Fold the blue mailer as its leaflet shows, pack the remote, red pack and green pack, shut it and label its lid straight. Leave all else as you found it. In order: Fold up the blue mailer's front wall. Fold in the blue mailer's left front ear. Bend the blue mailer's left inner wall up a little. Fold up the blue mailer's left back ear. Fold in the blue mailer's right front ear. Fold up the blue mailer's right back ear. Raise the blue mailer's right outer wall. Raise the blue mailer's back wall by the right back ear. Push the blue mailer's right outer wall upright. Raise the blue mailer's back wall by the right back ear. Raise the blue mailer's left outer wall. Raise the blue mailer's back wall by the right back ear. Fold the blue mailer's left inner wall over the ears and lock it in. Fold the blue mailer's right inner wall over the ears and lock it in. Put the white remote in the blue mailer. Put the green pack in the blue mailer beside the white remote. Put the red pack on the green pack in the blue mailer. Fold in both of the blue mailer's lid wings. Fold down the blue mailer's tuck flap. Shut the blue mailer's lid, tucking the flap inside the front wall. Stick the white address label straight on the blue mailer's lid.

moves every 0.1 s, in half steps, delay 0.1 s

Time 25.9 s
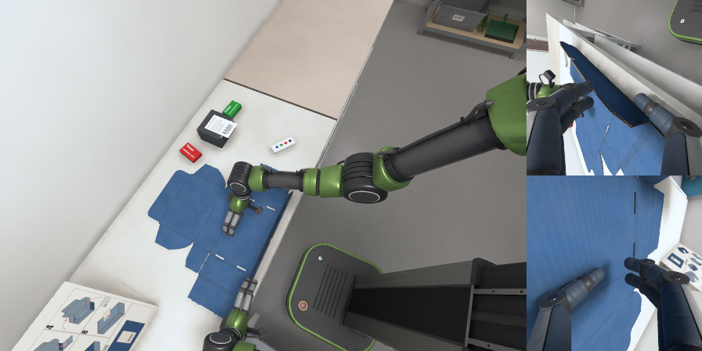C566 R466719300467565431474424441026t500478645i512521647m488521647e559639312 L484712251528558577489581443053t500536645i512466647m488466647e552647204

L442476553506522510500
L448476567505516507500
L464478578504510505500
L483482586504506502500
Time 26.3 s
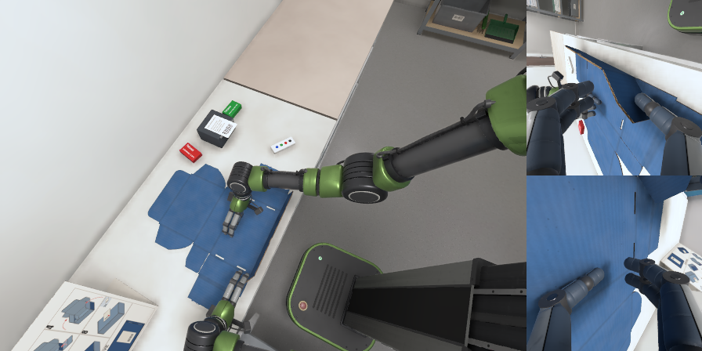C566 R466719300467565431474424441026t500478645i512521647m488521647e559639312 L476709257535557575477582448053t500536645i512466647m488466647e543647206

L507488588
L527494585t500499500
L549500574
L564506562501502498500
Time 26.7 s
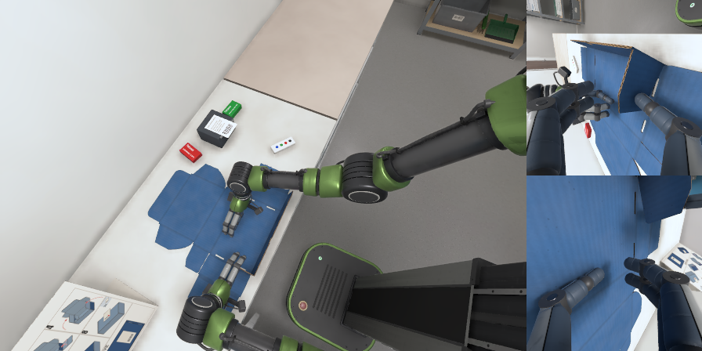C566 R466719300467565431474424441026t500478645i512521647m488521647e559639312 L475706271536556574475583450053t500536645i512466647m488466647e538646208

L572512544
L572516527
L554514513t500499500
hold
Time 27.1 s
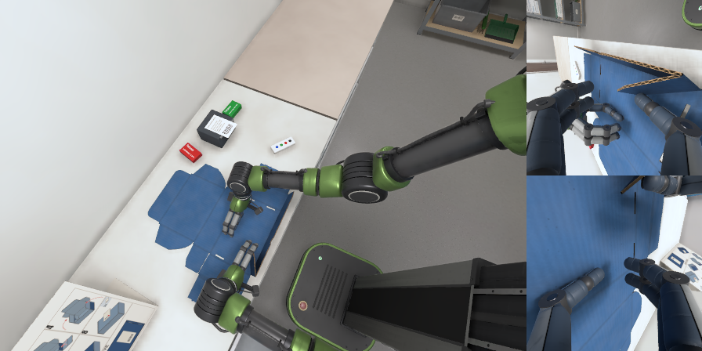C566 R466719300467565431474424441026t500478645i512521647m488521647e559639312 L486708279537556574475583450053t500536645i512466647m488466647e545647206

hold
hold
hold
hold
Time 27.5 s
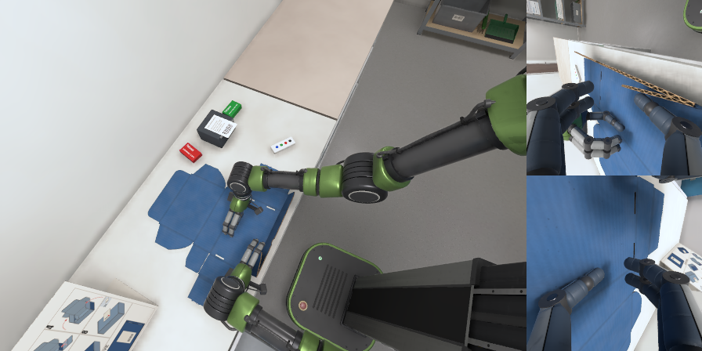C566 R466719300467565431474424441026t500478645i512521647m488521647e559639312 L489709280537556574475583450052t500535645i512466647m488466647e546647205

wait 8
Lt500501500
hold
L502500501
hold
hold
L476492494t500492500i500509500m500509500
L454484484t500497500i500503500m500503500
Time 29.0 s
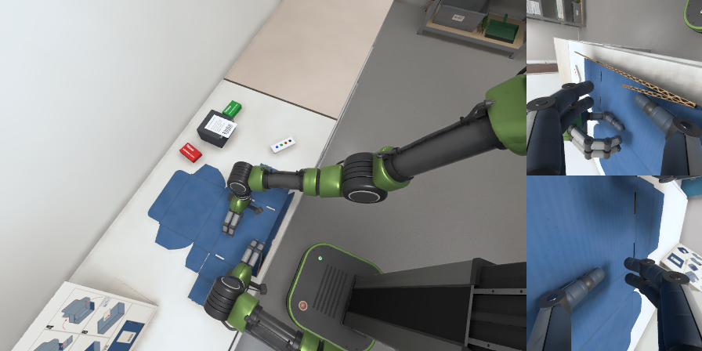C566 R466719300467565431474424441026t500478645i512521647m488521647e559639312 L489709280537556574475583450053t500536645i512466647m488466647e546647205

L432478466t500490498i500508498m500508498
L426482444t500481494i500514496m500514496
L429488421t500477492i500518495m500518495
L434496403496500498500t500482494i500516496m500516496
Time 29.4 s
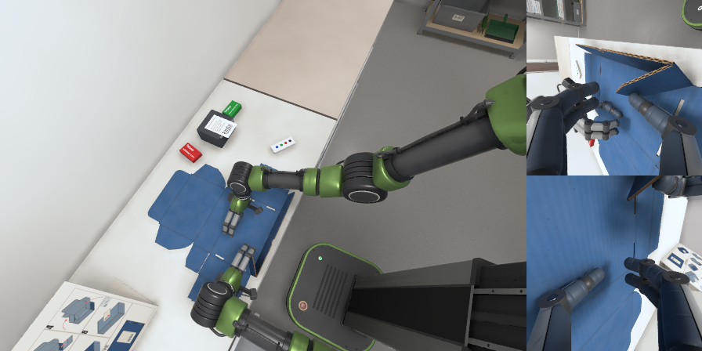C566 R466719300467565431474424441026t500478645i512521647m488521647e559639312 L481706275537555574475583450031t500524643i512475645m488475645e541646207

L431504397t500510505i500494503m500494503
L421512398496500500500
L409520403495500502500
L401528405494500503500i500496501m500496501
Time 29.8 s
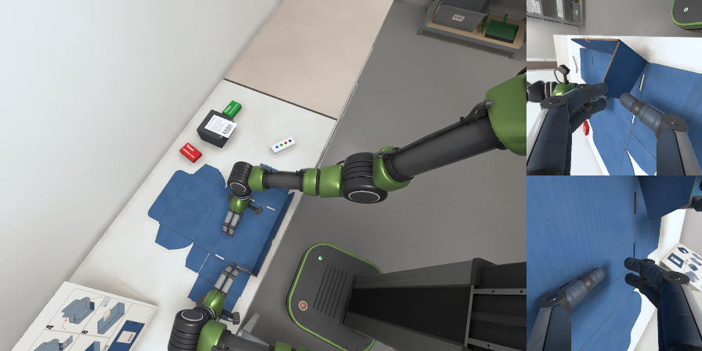C566 R466719300467565431474424441026t500478645i512521647m488521647e559639312 L469706260538556574476583449022t500520644i512480645m488480645e535646208

L397536410493500505500
L396542414493500505500
L408544423493500505500
L425542437494498506500
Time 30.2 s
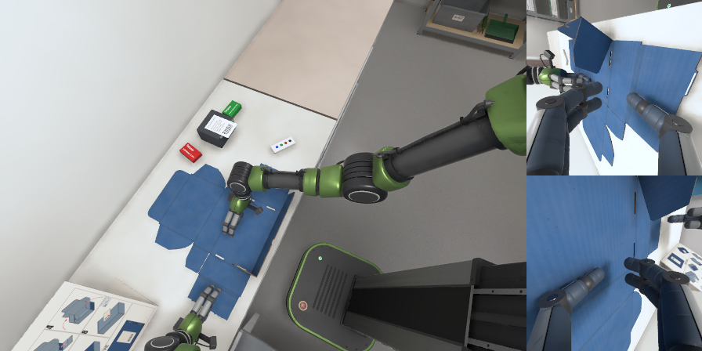C566 R466719300467565431474424441026t500478645i512521647m488521647e559639312 L454711246537559572475581447031t500525646i512477646m488477646e520643207

L452530458
L476516478
hold
hold
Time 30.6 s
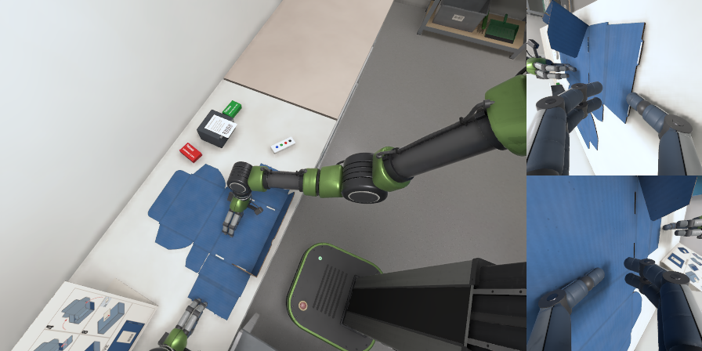C566 R466719300467565431474424441026t500478645i512521647m488521647e559639312 L444717237535561571473580446031t500525646i512477646m488477646e510639205

L500500500
hold
Rt500469503 L499502502
L502512505
L503520511
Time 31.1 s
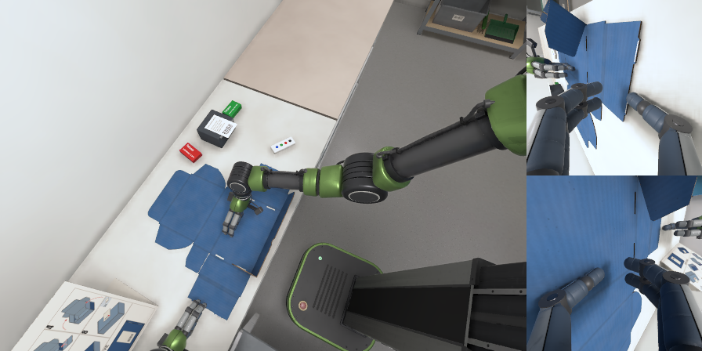C566 R466719300467565431474424441026t500478645i512521647m488521647e559639312 L443717237535561571473579445031t500525646i512477646m488477646e510639205

L507520517
L511512522
L513508526
L515506526
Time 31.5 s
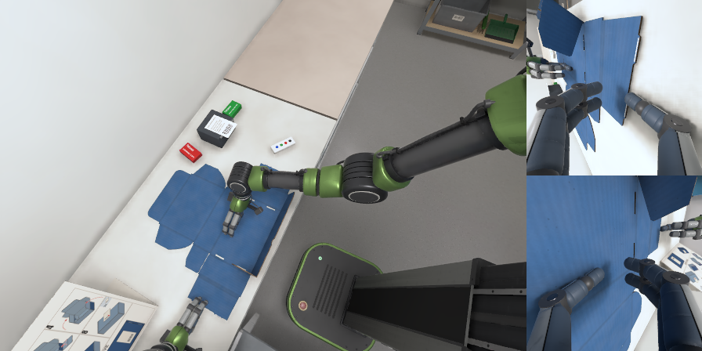C566 R466719300467565431474424441026t500478645i512521647m488521647e559639312 L444719239535561571473579445028t500522645i512477646m488477646e509638206

L512504520t500504501
Lt500504501
hold
hold
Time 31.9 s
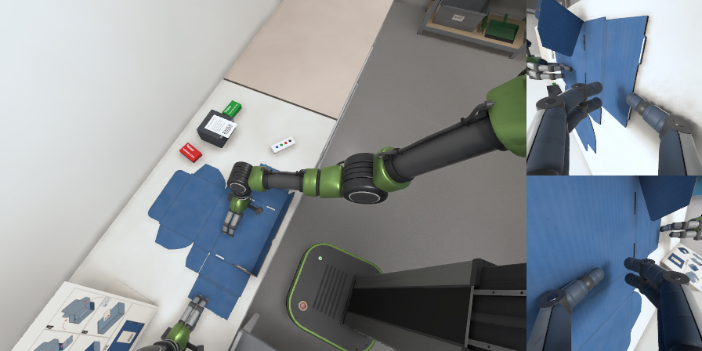C566 R466719300467565432474424440026t500478645i512521647m488521647e559639312 L445719240534562570472578444031t500524644i512477646m488477646e511639206

Lt500503502
hold
L508506514
L510496515t500503502
L509486516
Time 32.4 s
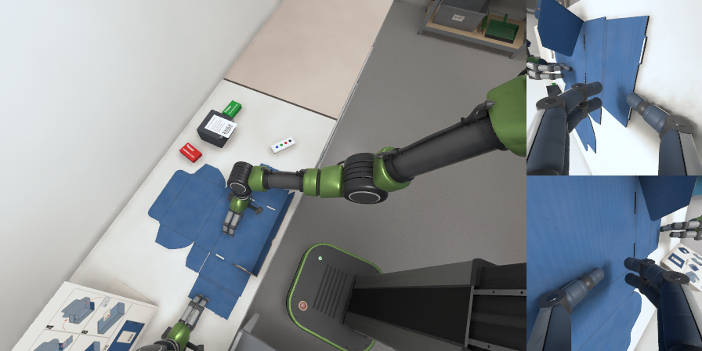C566 R466719300467565432474424440026t500478645i512521647m488521647e559639312 L445719240534563570472578444031t500525645i512477646m488477646e511639207

L511478517t500502502
L511472517t500499501
L511470517t500495500
L510470519t500491499
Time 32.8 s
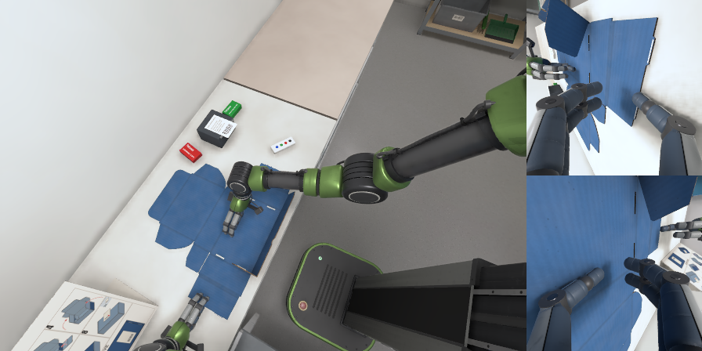C566 R466719300467565432474424440026t500478645i512521647m488521647e559639312 L445716242534563570472578444040t500534648i512477646m488477646e513640207

L512468525t500488498
L516466529t500486497
L519466536t500484497
L522468539t500484497
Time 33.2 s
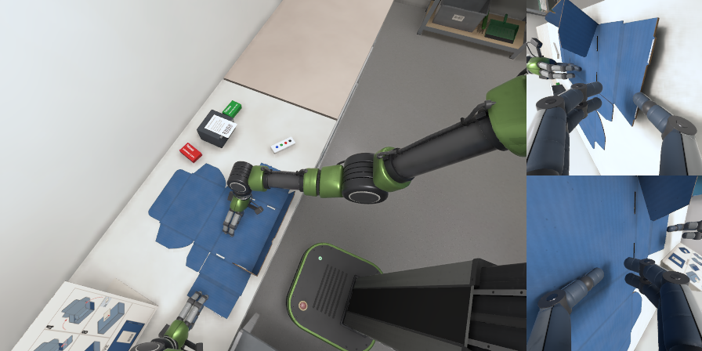C566 R466719301467566432473424440027t500477645i512521647m488521647e559639312 L446711243534563570472578443039t500533647i512477646m488477646e515641207

L524472545504502497500t500486497
L524476547t500492499
L524480547t500499501
L522482544t500503502
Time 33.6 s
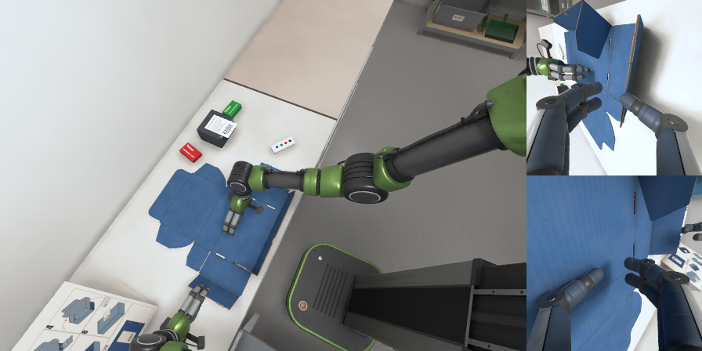C566 R467719301467565432474424440027t500477645i512521647m488521647e559639312 L449705248534563570472578444021t500515642i512477646m488477646e518642208

Rt500471503 L517488532t500506502
L506490515t500508502
L492488482t500507501
L477486454t500505501
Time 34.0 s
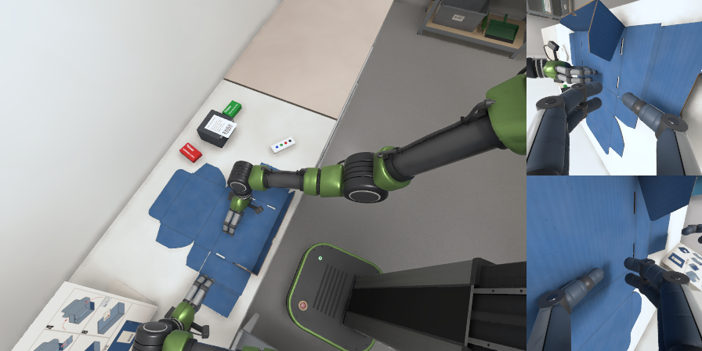C566 R467719301467565432474424440027t500477645i512521647m488521647e559639312 L452703254535562570472578445026t500520645i512477646m488477646e521643209

Rt500471503 L466504434
L466530429
L472556442
Rt500472503 L479570459
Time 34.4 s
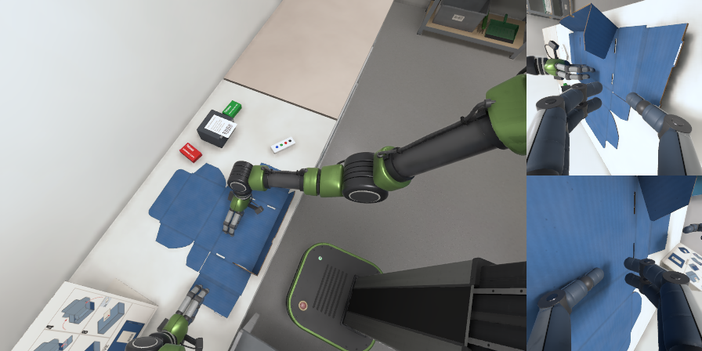C566 R467719301467565432474424440027t500477645i512521647m488521647e559639312 L447703246535562571473579445031t500524646i512477646m488477646e517642207

L486578472
L491576479
L494556485
hold
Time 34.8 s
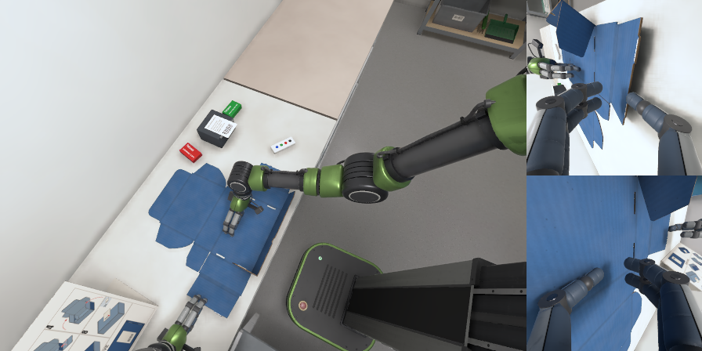C566 R466719301467565432473424440027t500478645i512521647m488521647e559639312 L445714240535561571473579445031t500525646i512477646m488477646e511639206

hold
hold
hold
hold
L474500513498500499500
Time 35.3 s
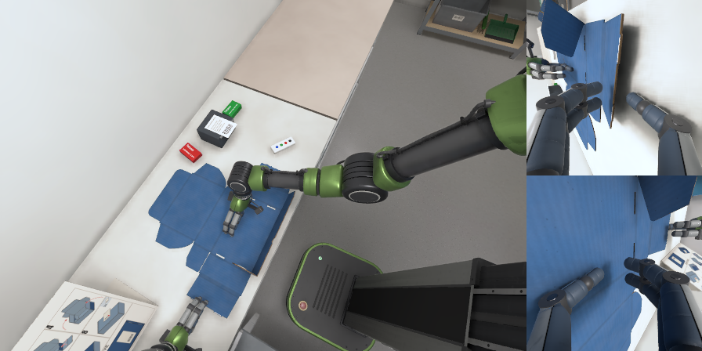C566 R466719301467565432474424440026t500478645i512521647m488521647e559639312 L444718239535562571473579445031t500525646i512477646m488477646e510639206

L447496526497500501500
L418494542496500503500
L408492552495500504500
L419492561494498506500
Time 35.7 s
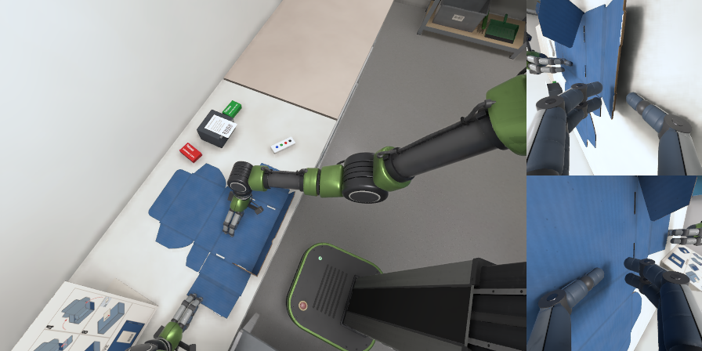C566 R466719301467565432474424440026t500478645i512521647m488521647e559639312 L438718242535562570472578444031t500525646i512477646m488477646e502635207

L441494566494498506500
L481496572494498503500
L514498578496500500500
L538500582496502500500
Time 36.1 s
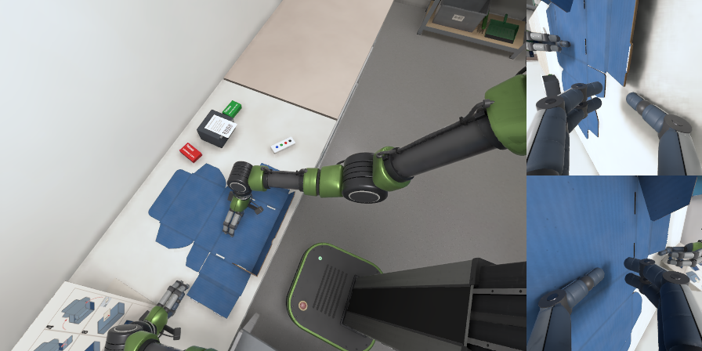C566 R466719301467565431473424440026t500478645i512521647m488521647e559639312 L428717252533565568471576442031t500525646i512477646m488477646e489626213

L547500578
L536500556497500501500
hold
hold
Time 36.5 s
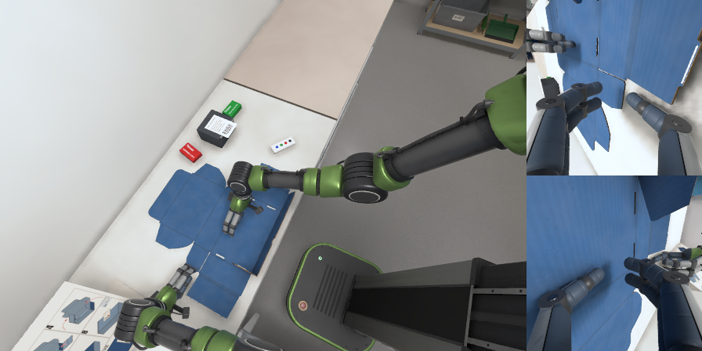C566 R466719301467565431474424441026t500478645i512521647m488521647e559639312 L434717264533567567470575440031t500525646i512477646m488477646e495630218

L503500504
hold
hold
L503512504
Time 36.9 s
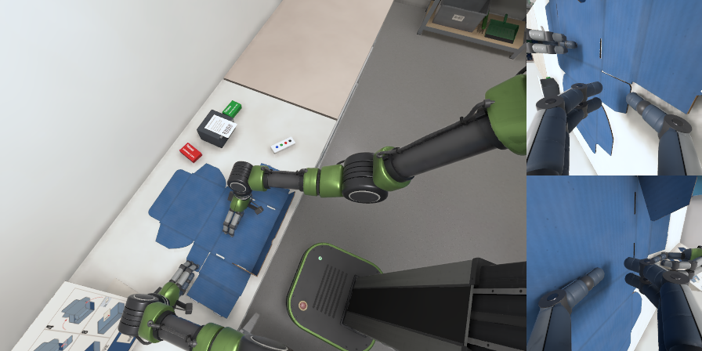C566 R466719300467565431474424441026t500478645i512521647m488521647e559639312 L435717265533567567470574440031t500525646i512477646m488477646e497631218

L505522507
L508522514
Rt500471503 L510514519
L513508523
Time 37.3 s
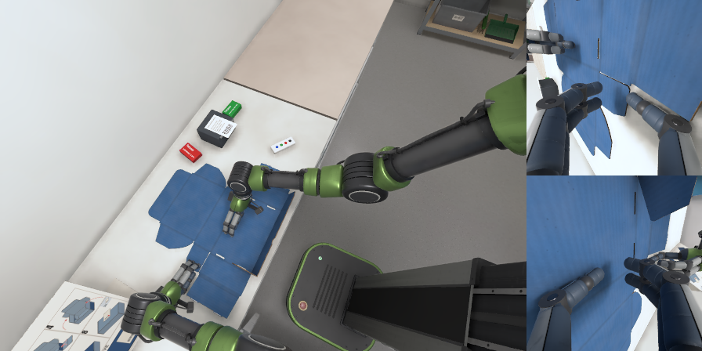C566 R466719300467565431474424441026t500478645i512521647m488521647e559639312 L435719266533567567470574440030t500523645i512477646m488477646e496630219

L513504526t500503500
L514506524t500503501
Lt500503501
hold
